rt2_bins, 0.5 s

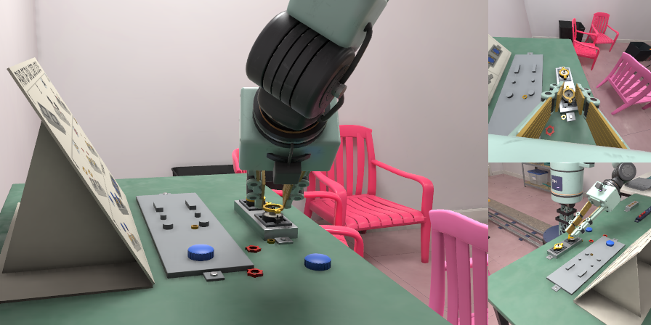R 727 665 66, 76 -21 -62, -26 -97 0, 31. Camera -75 957 293, 94 -28 -21, -29 -96 2

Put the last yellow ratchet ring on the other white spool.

0 128 128 121 128 128 128 254
